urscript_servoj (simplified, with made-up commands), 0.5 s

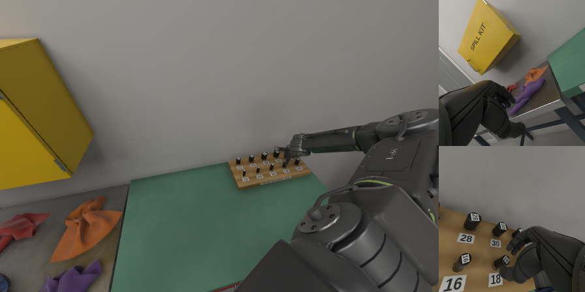R joints 28 99 -71 90 45 -34 92, 345 -665 898, 1 -1 -100, 51 -86 1, 29, tips 13 18 104, 20 60 106, 6 60 106, -8 34 56, -18 33 50. L joints -54 75 -26 143 -66 -64 111, 264 259 900, 50 0 -87, -87 0 -50, 39, tips 13 -14 105, 18 -66 105, 3 -65 105, -11 -65 102, -23 -67 92. Torso joints 783. Base. Head -40 40. Camera 116 -56 1463, 59 -49 -64, -64 -77 0
right: servoj([0.4974, 1.7196, -1.2323, 1.5770, 0.7815, -0.6005, 1.6010])
right: rq_move(162)
right: set_thumb([0.013, 0.018, 0.104])
right: set_index([0.020, 0.060, 0.106])
right: set_middle([0.006, 0.060, 0.106])
right: set_ring([-0.008, 0.034, 0.056])
right: set_little([-0.018, 0.033, 0.050])
left: servoj([-0.9437, 1.3013, -0.4549, 2.4930, -1.1605, -1.1089, 1.9296])
left: rq_move(130)
left: set_thumb([0.013, -0.014, 0.105])
left: set_index([0.018, -0.066, 0.105])
left: set_middle([0.003, -0.065, 0.105])
left: set_ring([-0.011, -0.065, 0.102])
left: set_little([-0.023, -0.067, 0.092])
set_torso([0.783])
set_base([0.000, 0.000, 0.0000])
set_head([-0.6982, 0.6970])

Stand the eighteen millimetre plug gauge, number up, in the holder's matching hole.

right: servoj([0.5803, 1.9023, -1.3237, 1.7610, 0.7156, -0.6241, 1.7110])
right: rq_move(3)
right: set_thumb([0.013, -0.009, 0.104])
right: set_index([0.020, 0.086, 0.105])
right: set_middle([0.006, 0.088, 0.105])
right: set_little([-0.017, 0.033, 0.049])
left: rq_move(131)
left: set_thumb([0.013, -0.013, 0.105])
left: set_middle([0.003, -0.066, 0.105])
left: set_ring([-0.011, -0.066, 0.102])
set_base([0.000, 0.000, 0.0003])
